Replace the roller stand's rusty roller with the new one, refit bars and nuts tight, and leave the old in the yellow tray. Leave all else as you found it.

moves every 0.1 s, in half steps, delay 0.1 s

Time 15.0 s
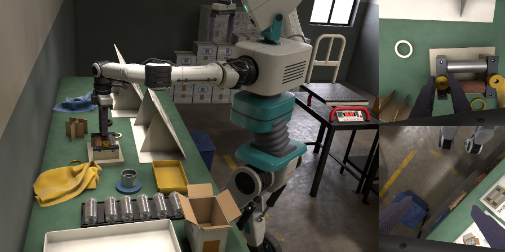C525 R544594705500600500431500428128e618540714 L426672583500600500560500420028e481591534

L500500498500384500500
L500500498500382500500
L500500498500382500500e500494502
L500500498500384500500
L500500498500384500500
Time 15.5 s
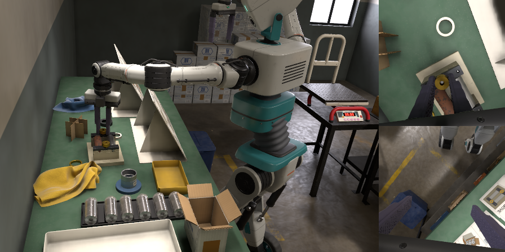C525 R544594705500600500431500428128e618540714 L426672583500600500600500506028e481590534

L500500498500384500500
L502500498500384500500
L502500498500384500500
L502500498500384500500e502494498
L502500498500384500500
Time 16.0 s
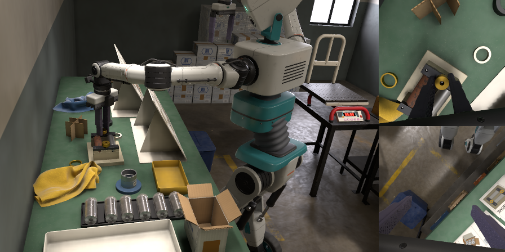C525 R544594705500600500431500428128e618540714 L425672583500600501531500595028e481590534

L502500498500384500500
L504500499500384500500
L504500501500384498500
L504500501500384498500
L502500500500392498511
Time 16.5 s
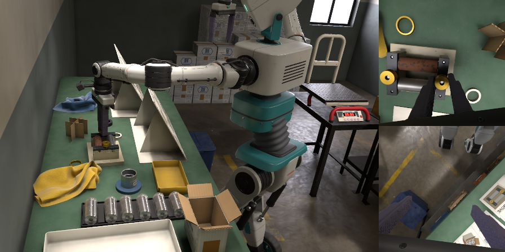C525 R544594705500600500431500428128e618540714 L425672583499600500430500572028e481591534

L502500500500432500500
L502500500500476500500
hold
L500500500500508500500
L500500500500548500500
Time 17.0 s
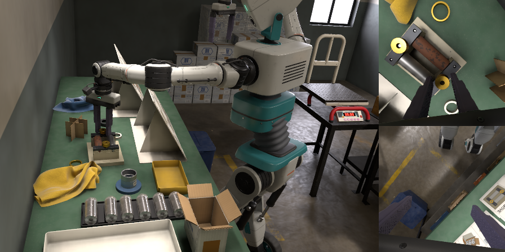C525 R544594705500600500431500428128e618540714 L426672583500600500408500538039e481591534

L500500502500592500500
L500500500500612500500
L500500500500616500500
L500500500500616500500
L500500500500616500500e499494504
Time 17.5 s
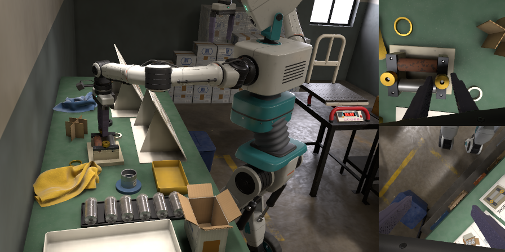C525 R544594705500600500431500428128e618540714 L426672583500600500471500596039e481592533

L500500500500616500500
L500498502500616500500
L500500498500616500500
L500500498500616500500
L500500500500616500500
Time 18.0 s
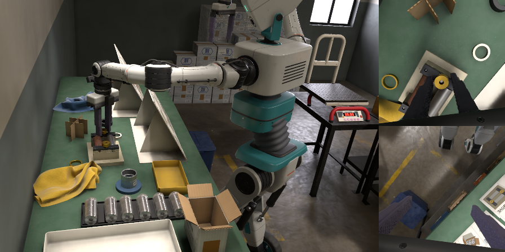C525 R544594705500600500431500428128e618540714 L426672583500600500564500577039e481591533

L500500500500616500500
L500502500500616500500e499492504
L500500500500616500500
L498498500500616500500
L500500498498616500500
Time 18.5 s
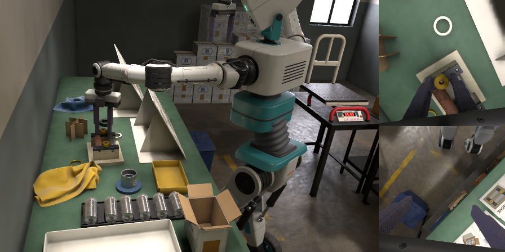C525 R544594705500600500431500428128e618540714 L426672583500600500595501468039e481591533

L500502500498616500500
L500500502500616500500
L500500500500616500500
L500500500498608500461
L500500500498568500500
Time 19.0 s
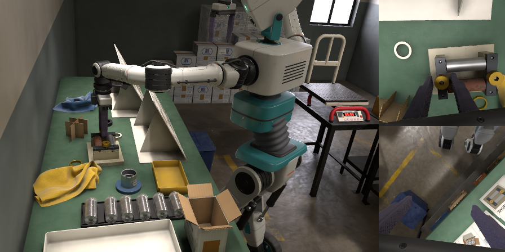C525 R544594705500600500431500428128e618540714 L426672583500600500526500404039e481592533

L500500500500524500500
hold
hold
hold
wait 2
L500500500500452500500
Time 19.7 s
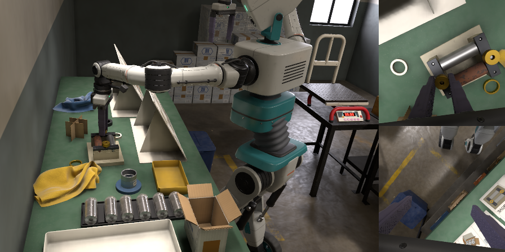C525 R544594705500600500431500428128e618540714 L426672583500600500496500400028e481592533

L500500500500404500500e499494504
L500500498500386500500
L500500498500384500500
L500500498500384500500
L500500498500384500500
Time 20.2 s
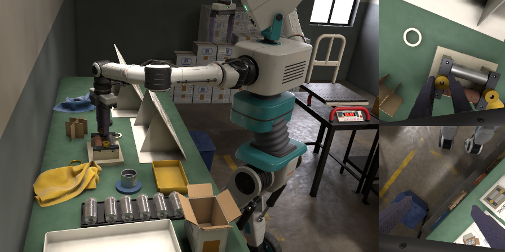C525 R544594705500600500431500428128e618540714 L426672583500600500576500435028e481592534

L500500498500384500500e502498498
L500500498500384500500
L502500498500384500500
L502500498500384502500
L502500498500384502500e502494498
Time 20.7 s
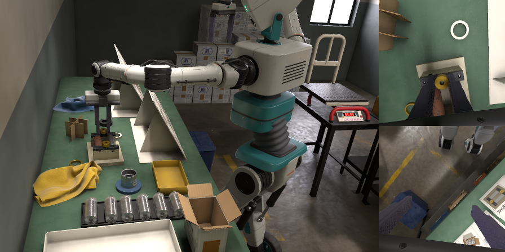C525 R544594705500600500431500428128e618540714 L426672583501600500593500537028e481592534

L502500498500384500500
L502500498500384500500
L502500498500384500500
L502500498500384500500
L502500498500384500500
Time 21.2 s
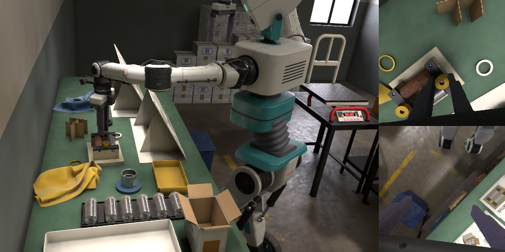C525 R544594705500600500431500428128e618540714 L426672583500600500510500599028e481591534

L502500498500384500500e500496502
L502500498500384500500
L502500500500384500500
L502500500500392500511
L502500500500432500500
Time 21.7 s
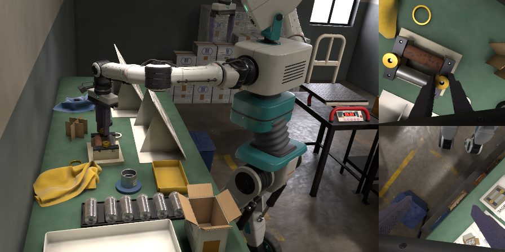C525 R544594705500600500431500428128e618540714 L426672583500600500412500548028e481591533

L502500500500474500500
hold
L500500500500510500500
L500500500500550500500
L500500500500592500500
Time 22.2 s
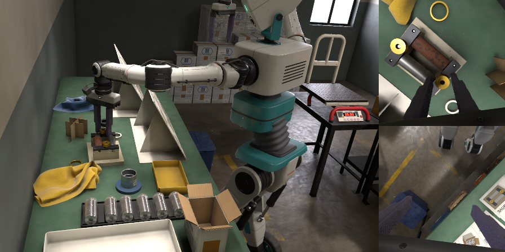C525 R544594705500600500431500428128e618540714 L426672583500600500414500551039e481591533

L500500500500612500500e502494500
L498500500500616500500
L498498502500616500500
L500500500500616500500
L500500500500616500500
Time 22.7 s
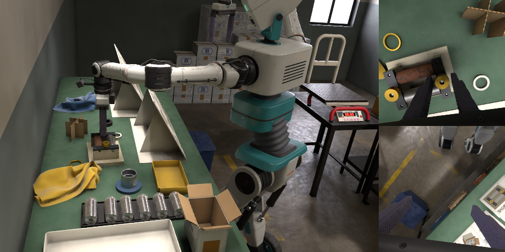C525 R544594705500600500431500428128e618540714 L426672583500600500504500600039e481591534

L500500500500616500500
L500500500500616500500
L500500500500616500500e502494500
L500500498500616500500
L500498500500616500500
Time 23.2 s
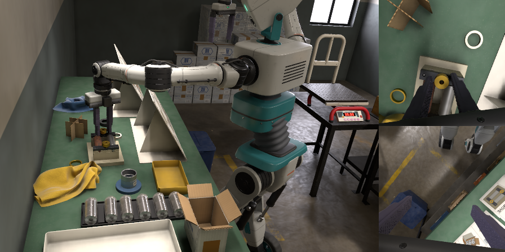C525 R544594705500600500431500428128e618540714 L426672583500600500585500552039e481591533

L502502500500616500500
L500500500500616500500
L500500500498616500500
L500500500500616500500
L500500500500616498500e499494504
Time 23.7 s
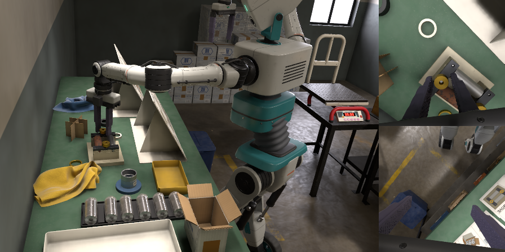C525 R544594705500600500431500428128e618540714 L426671583500600500586500448039e481592533

L500500500500616498500
L498500502500616500500
L500502498498608500461
L500500500500568500500
L500500500500524500500
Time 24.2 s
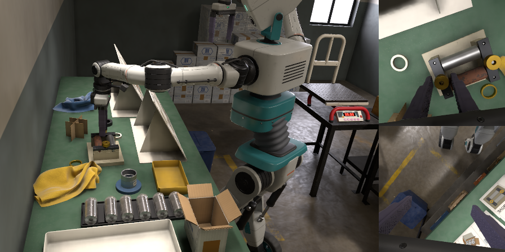C525 R544594705500600500431500428128e618539714 L426672583500600500497500400038e481592534

hold
hold
hold
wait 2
L500500500500452500500
L500498500500402500500
